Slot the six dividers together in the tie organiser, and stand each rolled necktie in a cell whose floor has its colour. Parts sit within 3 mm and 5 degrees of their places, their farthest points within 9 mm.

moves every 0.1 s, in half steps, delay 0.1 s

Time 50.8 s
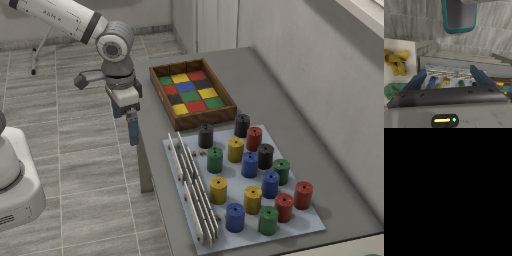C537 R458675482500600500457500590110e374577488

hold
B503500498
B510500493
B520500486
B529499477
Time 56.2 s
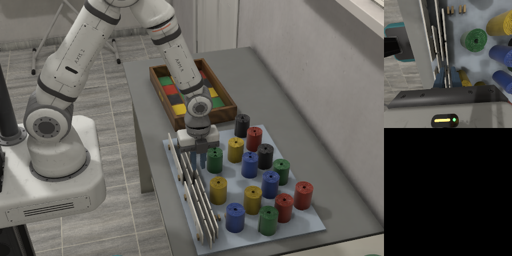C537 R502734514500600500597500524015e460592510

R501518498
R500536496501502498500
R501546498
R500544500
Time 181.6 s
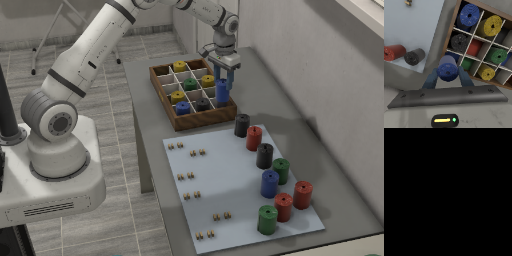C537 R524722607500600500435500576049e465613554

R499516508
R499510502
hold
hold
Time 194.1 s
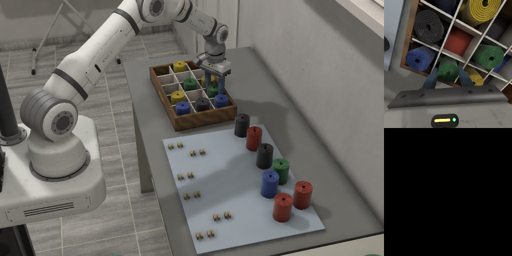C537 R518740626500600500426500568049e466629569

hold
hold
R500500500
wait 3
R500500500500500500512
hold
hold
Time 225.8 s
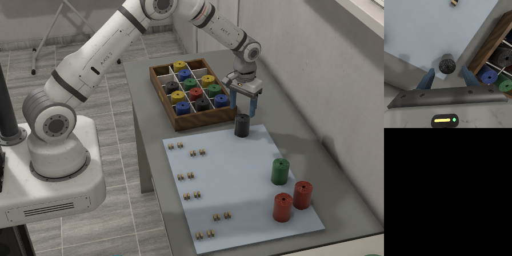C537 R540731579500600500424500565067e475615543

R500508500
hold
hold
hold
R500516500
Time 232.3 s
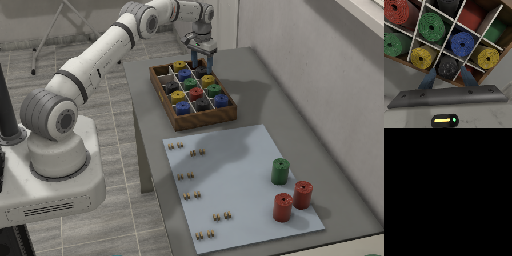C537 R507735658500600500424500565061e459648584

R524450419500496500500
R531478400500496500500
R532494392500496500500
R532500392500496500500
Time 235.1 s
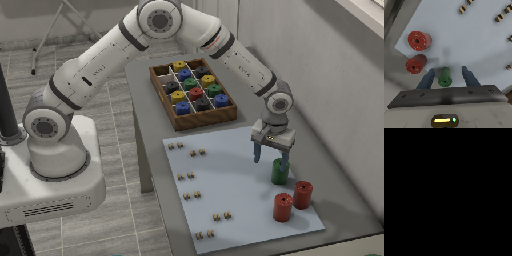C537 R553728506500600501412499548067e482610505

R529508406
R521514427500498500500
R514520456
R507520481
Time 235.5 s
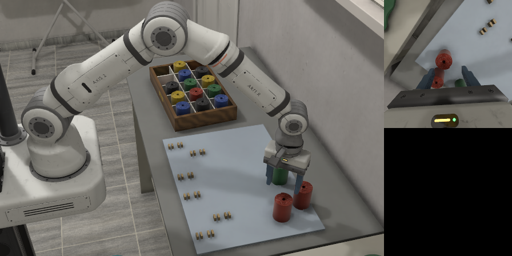C537 R559730486500600501411499546067e485615495

R503514493
R499506497
hold
R499500502
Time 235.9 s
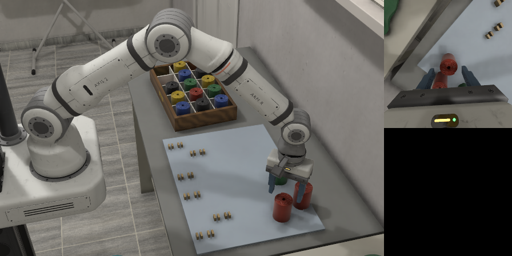C537 R560733484500600501411499546067e487617493

hold
hold
R497514501
R496528500
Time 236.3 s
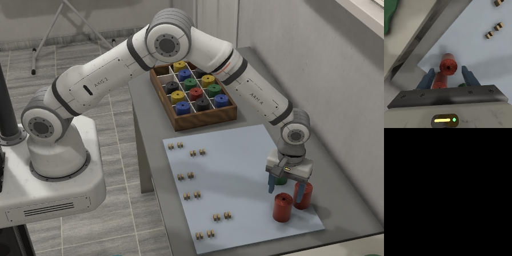C537 R560733484500600500411500546067e487617493

R496530500
R497524501
R500514500
R500508500498498499480
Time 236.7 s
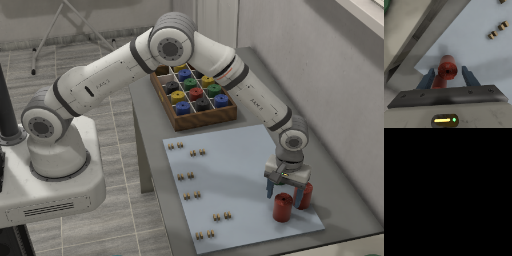C537 R559738484500600500411500546067e489620493

R500504500
R500504500500500500500
hold
hold
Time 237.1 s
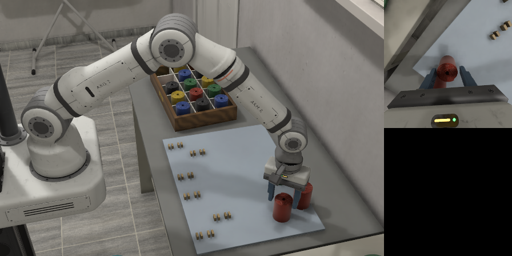C537 R559740484500600500411500545057e489621493

hold
hold
R500500500500500500497
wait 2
R497480503
R494460511
R480448535
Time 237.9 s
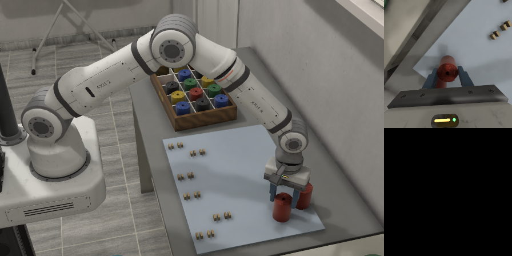C537 R559739484500600500411500545049e489620493

R465452564
R454464588
R449478596
R448488598
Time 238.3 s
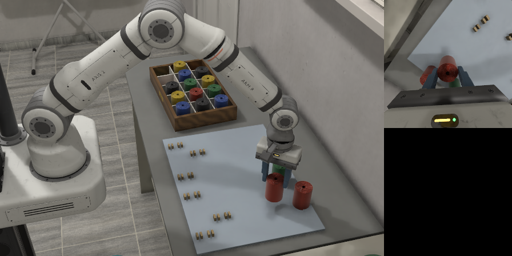C537 R553729496500600500411500545049e482610500

R448490598
R448490598
R448490600
R448490600
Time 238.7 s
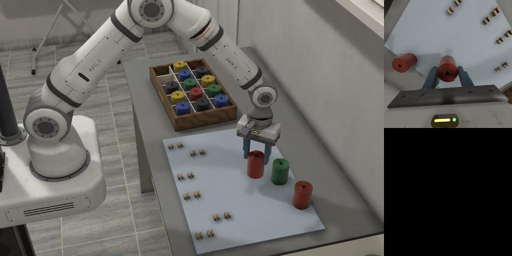C537 R542727517500600500411500545049e475604511

R448490598
R448490598
R448490598
R448490600
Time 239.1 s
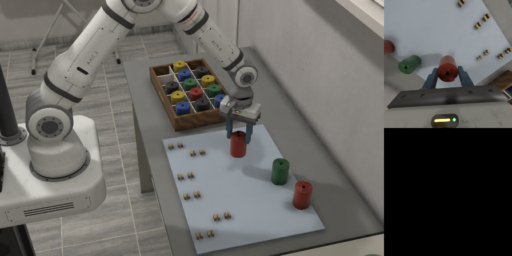C537 R531725538500600499411500545049e469599521

R450488599
R448490598
R448490598
R448490600
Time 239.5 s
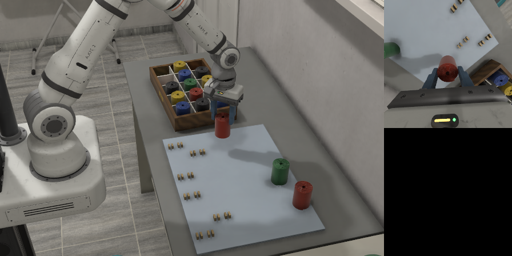C537 R520723559500600499411500545049e462597531

R448490600
R448490598
R448490598
R448490598
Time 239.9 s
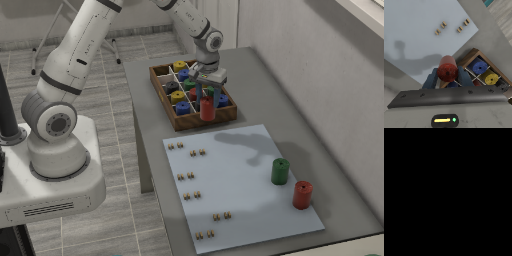C537 R509721581500600499411500545049e456597541

R448490598
R448490598
R448490598
R448490600
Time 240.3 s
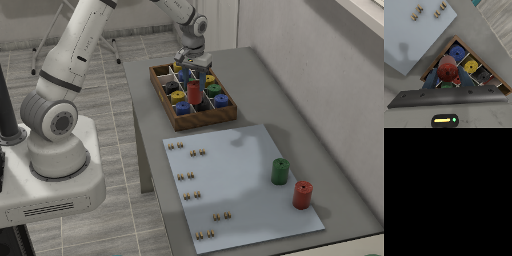C537 R500719599500600499411500545049e450599550

R448490598
R448490598
R448490598
R448492598
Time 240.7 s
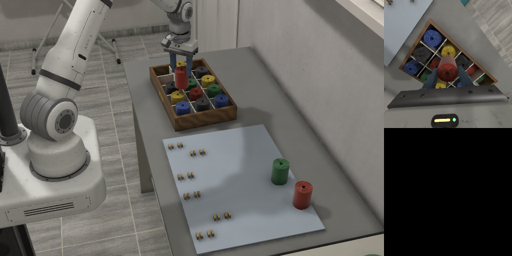C537 R487717623500600499411500546049e445604561

R449498596
R455516586
R463534570
R478542541
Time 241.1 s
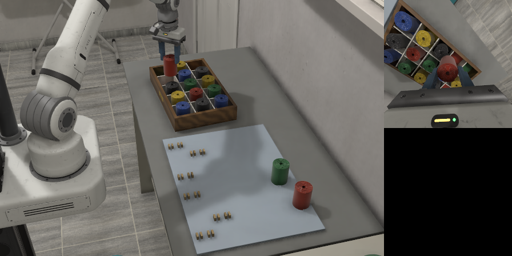C537 R476717643500600499411500545049e440611572

R492536516
R499522502
R501512498
hold
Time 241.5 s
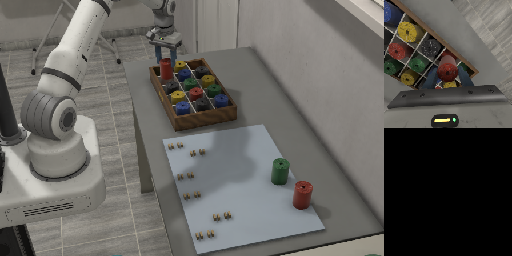C537 R474725648500600499411500545049e440617577

hold
R500498500
hold
R500502500
R502514501
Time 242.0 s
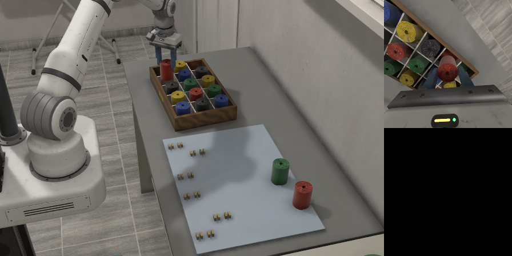C537 R474725648500600500411500545049e440617577

R501530503
R501546503
R500554500
R500546500
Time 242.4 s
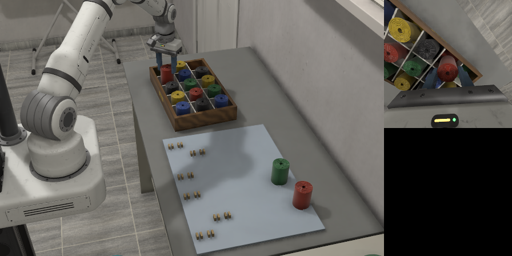C537 R474733649500600500411500545049e441621579

R500534500
R500522500
R501516498
R500508500
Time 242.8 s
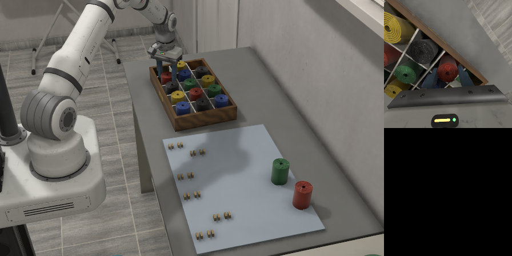C537 R474740649500600500411500545049e442625581

hold
hold
R500500500
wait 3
R500500500500500500512
hold
hold
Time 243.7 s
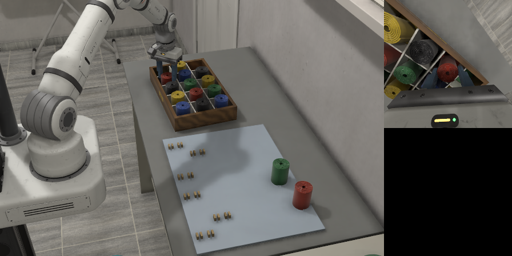C537 R474740649500600500411500545049e442625581

hold
hold
hold
R500494500
R501478498
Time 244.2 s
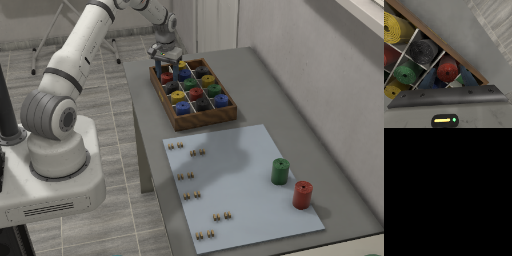C537 R474740649500600500411500545061e442625582

R506458489
R520442469
R537442448500500500506
R551462427
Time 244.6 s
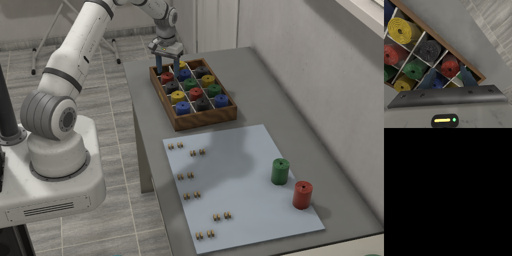C537 R475734647500600500411500545061e442620578

R559482415500498500500
R563496412
R563500410
R561502410
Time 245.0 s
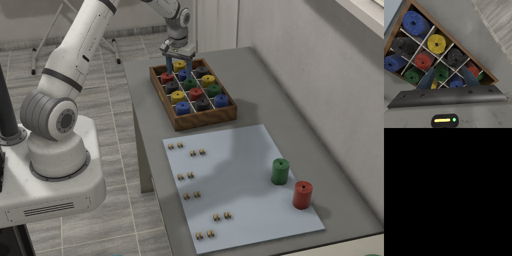C537 R488727629500600500410500545067e448611567

R563500412500498500500
R561500412
R563500410
R563500410
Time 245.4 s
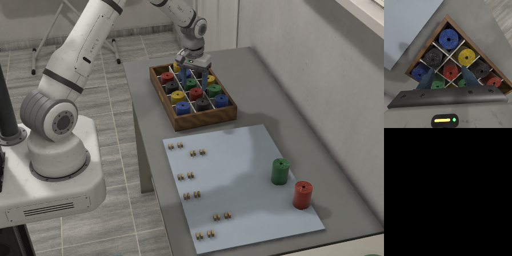C537 R501727610500600501410499544067e455607558

R563500410498498499500
R561500412
R561500412
R563500412
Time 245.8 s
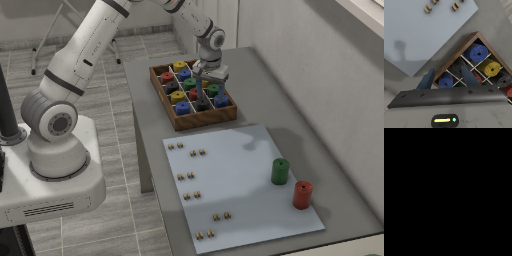C537 R514727591500600500410499543067e461605548

R563502410
R561502410498498499500
R561500412
R563500412
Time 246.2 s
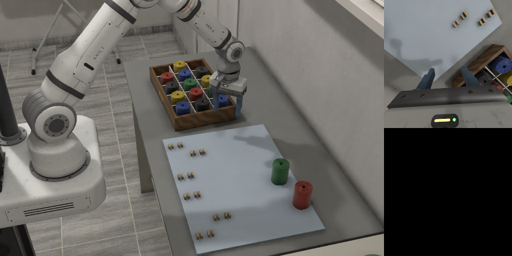C537 R528728572500600500409500542067e468606539

R563500412501498498500
R561502410
R561500410
R561500412
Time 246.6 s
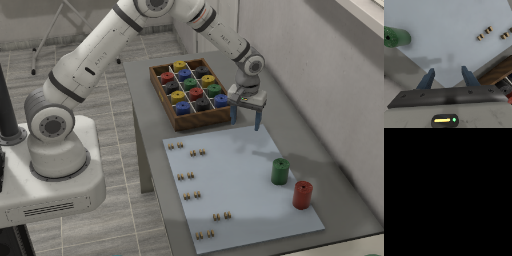C537 R539728556500600501409500541067e475608529

R563500412
R563500412498498499500
R560502414
R553508420
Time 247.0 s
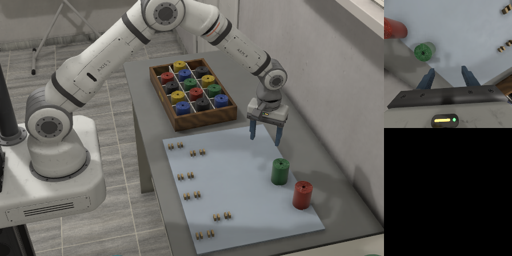C537 R554728534500600500409500541067e482612519

R543512435500500500500
R527518461
R513518483
R504514495
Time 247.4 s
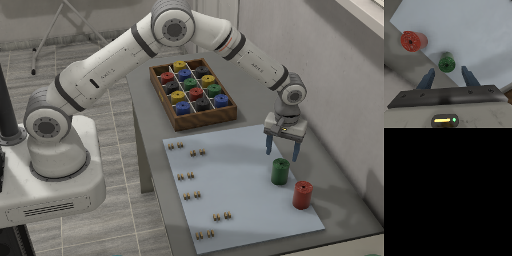C537 R564731521500600500408499540067e488618513

R501508498
hold
hold
hold
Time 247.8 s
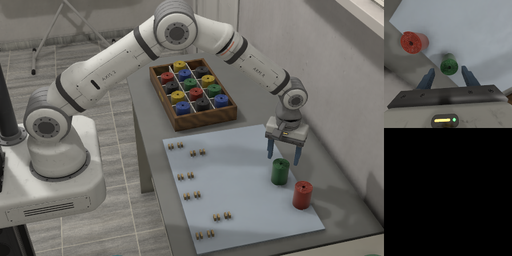C537 R564733520500600500409500540067e489620512

hold
R497514501
R495528502
R497532503
R499524502
